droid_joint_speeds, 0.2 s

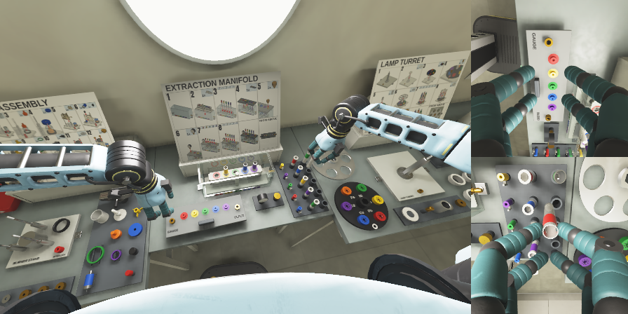R joints 76 65 -94 94 -97 74 -65, 474 -349 172, 0 0 -100, 11 -99 0, 12, tips 19 -13 131, 19 15 132, -19 9 129, -19 -9 129. L joints 104 57 -125 134 -101 69 84, 331 185 205, 0 0 -100, 99 13 0, 31, tips 19 23 131, 19 -23 131, -19 -23 131, -19 23 131. Torso joints 828. Base. Head -5 55. Camera 125 -7 717, 57 -5 -82, -9 -100 0

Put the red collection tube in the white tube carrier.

[0.16, -0.30, 0.12, 0.31, 0.01, 0.32, 0.58, 1.00, 0.000, 0.000, 0.000, 0.000, -0.009, -0.003, 0.000, 0.000, 0.000, 0.000, 0.007, -0.001, 0.00, 0.00, 0.00, 0.00, 0.00, 0.00, 0.00, 0.73, 0.000, 0.000, 0.000, 0.000, 0.000, 0.000, 0.000, 0.000, 0.000, 0.000, 0.000, 0.000, 0.000, 0.000, 0.000, 0.00, 0.00, 0.00]
